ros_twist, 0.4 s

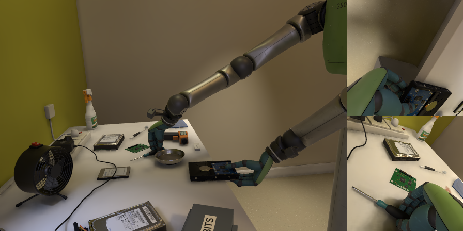R 716 -277 16, 8 3 -100, 39 -92 1, 13, tips 15 30 126, 22 57 125, 4 58 123, -12 65 122, -27 70 109. L 527 -25 4, 84 -54 -6, -5 -18 98, 11, tips 17 -30 126, 22 -57 124, 5 -54 121, -12 -53 120, -28 -62 109. Camera 878 607 373, -25 -94 -24, -96 27 -4

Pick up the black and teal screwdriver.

right_twist: {linear: {x: 0.000, y: 0.000, z: 0.000}, angular: {x: 0.00, y: 0.00, z: 0.00}}
right_gripper: {position: 0.000}
right_thumb: {thumb_x: 0.005, thumb_y: 0.037, thumb_z: -0.026}
right_index: {index_x: 0.000, index_y: 0.000, index_z: 0.000}
right_middle: {middle_x: 0.000, middle_y: 0.000, middle_z: 0.003}
right_ring: {ring_x: 0.000, ring_y: 0.000, ring_z: 0.000}
right_little: {little_x: 0.000, little_y: 0.000, little_z: 0.000}
left_twist: {linear: {x: 0.000, y: 0.000, z: 0.000}, angular: {x: 0.00, y: 0.00, z: 0.00}}
left_gripper: {position: 0.000}
left_thumb: {thumb_x: 0.000, thumb_y: 0.000, thumb_z: 0.000}
left_index: {index_x: 0.000, index_y: 0.000, index_z: 0.000}
left_middle: {middle_x: 0.000, middle_y: 0.000, middle_z: 0.000}
left_ring: {ring_x: 0.000, ring_y: 0.000, ring_z: 0.000}
left_little: {little_x: 0.000, little_y: 0.000, little_z: 0.000}
